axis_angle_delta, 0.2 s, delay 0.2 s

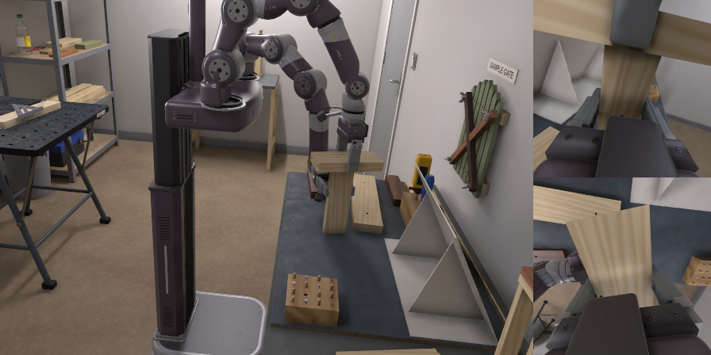R 428 -207 1090, 0 0 -100, 27 -96 0, 90. L 418 -208 995, 26 -96 2, -96 -26 0, 70. Base. Camera 281 -1456 1572, -6 91 -41, 99 9 6

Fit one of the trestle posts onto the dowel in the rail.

right position: 0.3 -0.1 -0.2; rotation: -0.05 0.94 -0.32 0.3; gripper: 7.9
left position: 0.3 -0.1 -0.2; gripper: 5.9
base: 0.0 0.0 0.0
